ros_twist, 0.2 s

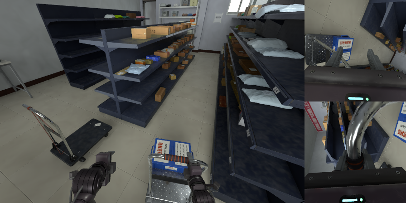R 513 -199 797, 98 0 -18, -18 2 -98, 32. L 452 190 873, 71 0 -70, 70 0 71, 60. Base. Head 0 34. Camera 139 -2 1425, 82 0 -57, 0 -100 0

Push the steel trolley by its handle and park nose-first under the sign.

right_twist: {linear: {x: 0.000, y: 0.000, z: 0.000}, angular: {x: 0.00, y: 0.00, z: 0.00}}
right_gripper: {position: 0.000}
left_twist: {linear: {x: 0.000, y: 0.000, z: 0.000}, angular: {x: 0.00, y: 0.00, z: 0.00}}
left_gripper: {position: 0.060}
cmd_vel: {linear: {x: 0.176, y: 0.152}, angular: {z: -0.18}}
head: {pan: 0.00, tilt: 0.00}
